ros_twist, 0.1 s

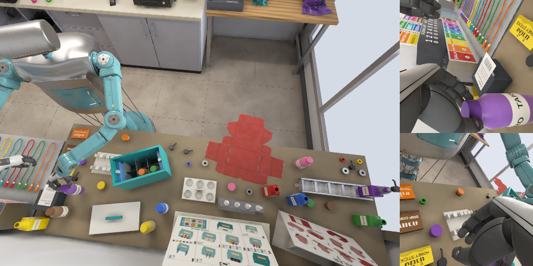R 501 -220 262, -1 1 -100, -38 93 1, 16, tips 15 31 124, 21 62 125, 4 62 125. L 622 -64 194, 54 -7 -84, 5 100 -5, 29, tips 15 -25 124, 21 -69 125, 3 -70 125. Base. Camera 795 655 1205, -38 3 -93, 9 100 -1

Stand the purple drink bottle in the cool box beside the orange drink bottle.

right_twist: {linear: {x: 0.000, y: 0.000, z: 0.000}, angular: {x: 0.00, y: 0.00, z: 0.00}}
right_gripper: {position: 0.016}
right_thumb: {thumb_x: 0.000, thumb_y: 0.000, thumb_z: 0.000}
right_index: {index_x: 0.000, index_y: 0.000, index_z: 0.000}
right_middle: {middle_x: 0.000, middle_y: 0.000, middle_z: 0.000}
left_twist: {linear: {x: -0.127, y: 0.085, z: 0.190}, angular: {x: 0.04, y: 0.03, z: -0.58}}
left_gripper: {position: 0.015}
left_thumb: {thumb_x: 0.000, thumb_y: 0.000, thumb_z: 0.000}
left_index: {index_x: 0.000, index_y: 0.000, index_z: 0.000}
left_middle: {middle_x: 0.000, middle_y: 0.000, middle_z: 0.000}
cmd_vel: {linear: {x: 0.000, y: 0.000}, angular: {z: 0.00}}
